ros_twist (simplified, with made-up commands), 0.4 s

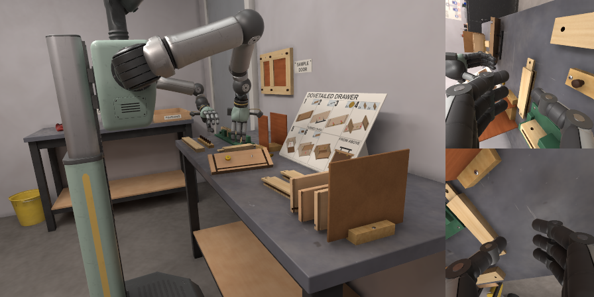R 511 69 891, 2 27 -96, -52 -82 -24, 35, tips 0 -27 145, 23 25 146, 0 25 146, -23 25 146. L 479 323 913, -8 -88 -47, -1 48 -88, 30, tips 0 25 145, 23 -23 147, 0 -23 146, -23 -23 147. Base. Camera -29 -1110 1141, 35 91 -22, 92 -38 -7

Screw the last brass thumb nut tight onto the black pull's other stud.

right_twist: {linear: {x: 0.156, y: -0.165, z: -0.047}, angular: {x: -0.36, y: 0.07, z: -0.11}}
right_gripper: {position: 0.035}
right_thumb: {thumb_x: 0.000, thumb_y: 0.000, thumb_z: 0.000}
right_index: {index_x: 0.000, index_y: 0.000, index_z: 0.000}
right_middle: {middle_x: 0.000, middle_y: 0.000, middle_z: 0.000}
right_ring: {ring_x: 0.000, ring_y: 0.000, ring_z: 0.000}
left_twist: {linear: {x: 0.000, y: 0.000, z: 0.000}, angular: {x: 0.00, y: 0.00, z: 0.00}}
left_gripper: {position: 0.030}
left_thumb: {thumb_x: 0.000, thumb_y: 0.000, thumb_z: 0.000}
left_index: {index_x: 0.000, index_y: 0.000, index_z: 0.000}
left_middle: {middle_x: 0.000, middle_y: 0.000, middle_z: 0.000}
left_ring: {ring_x: 0.000, ring_y: 0.000, ring_z: 0.000}
cmd_vel: {linear: {x: 0.000, y: 0.000}, angular: {z: 0.000}}
